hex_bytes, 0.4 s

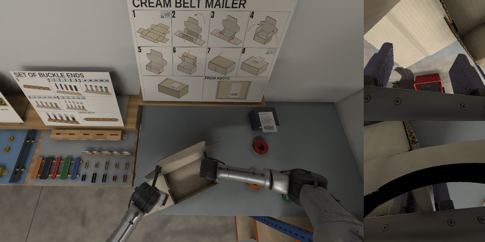R 145 856 73, 20 97 9, 89 -22 40, 23. L -110 774 -41, 5 100 0, 92 -4 -39, 82. Base. Head -8 69. Camera 887, 0 93 36, 100 0 0

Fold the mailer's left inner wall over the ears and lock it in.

800800800800800800C0170670581F7D982828921A800800800800800
